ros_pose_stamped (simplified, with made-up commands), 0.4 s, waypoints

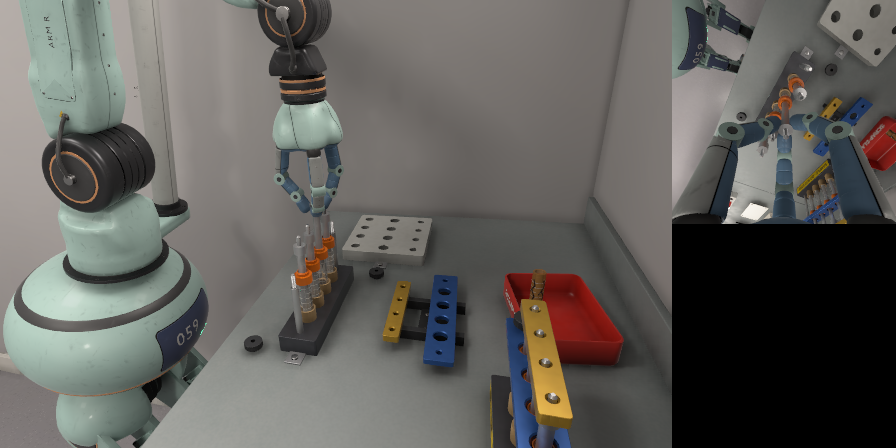R 310 19 178, -2 3 -100, 100 -2 -2, 11, tips 0 -12 146, 14 8 146, -10 7 146. Base. Camera 511 -525 406, -27 87 -41, 96 26 -7
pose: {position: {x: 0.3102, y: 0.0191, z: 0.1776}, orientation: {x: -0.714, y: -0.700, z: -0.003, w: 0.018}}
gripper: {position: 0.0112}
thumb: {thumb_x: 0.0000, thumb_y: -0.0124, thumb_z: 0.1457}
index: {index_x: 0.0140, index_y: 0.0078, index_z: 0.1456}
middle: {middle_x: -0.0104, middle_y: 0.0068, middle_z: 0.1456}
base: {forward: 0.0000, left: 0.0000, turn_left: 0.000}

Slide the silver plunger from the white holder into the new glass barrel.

pose: {position: {x: 0.3098, y: 0.0188, z: 0.1475}, orientation: {x: -0.714, y: -0.700, z: -0.004, w: 0.017}}
gripper: {position: 0.0000}
thumb: {thumb_x: 0.0000, thumb_y: -0.0012, thumb_z: 0.1402}
index: {index_x: -0.0012, index_y: -0.0019, index_z: 0.1366}
middle: {middle_x: 0.0043, middle_y: -0.0007, middle_z: 0.1366}
base: {forward: 0.0000, left: 0.0001, turn_left: 0.000}
